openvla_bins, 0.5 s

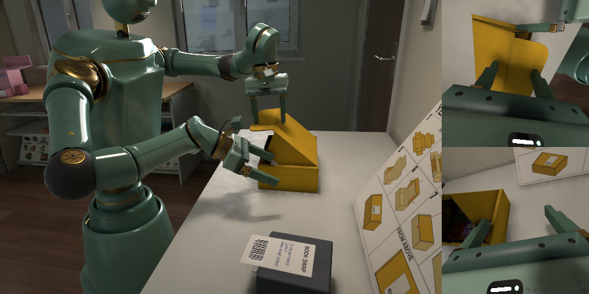R 125 53 773, 91 40 15, -5 45 -89, 110. L 137 -77 861, 13 93 34, -95 2 31, 65. Base. Camera 440, -6 -93 -37

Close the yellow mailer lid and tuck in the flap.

133 141 134 127 128 130 255 128 128 128 128 128 128 150 128 128 128
